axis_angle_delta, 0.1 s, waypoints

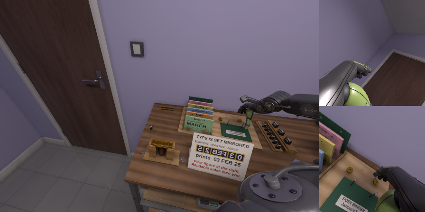R 280 -699 112, 6 4 -100, 66 -75 1, 96, tips 15 -17 119, 21 112 120, 4 114 121, -12 115 117, -28 110 99. L 341 377 493, 75 -65 12, -57 -73 -38, 96, tips 15 12 123, 21 -106 124, 4 -106 125, -13 -107 122, -28 -104 102. Base. Head -33 36. Camera 93 -49 574, 68 -44 -59, -54 -84 0

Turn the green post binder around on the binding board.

right position: 0.0 0.0 0.0; rotation: -0.65 0.15 0.75 0.2; thumb: 0.0 -0.3 -0.2; index: 0.0 0.2 -0.1; middle: 0.0 0.0 0.0; ring: 0.0 0.0 0.0; little: -0.1 0.3 -0.2
left position: 0.0 0.0 0.0
base: 0.0 0.0 0.0
head: 0.2 -0.1
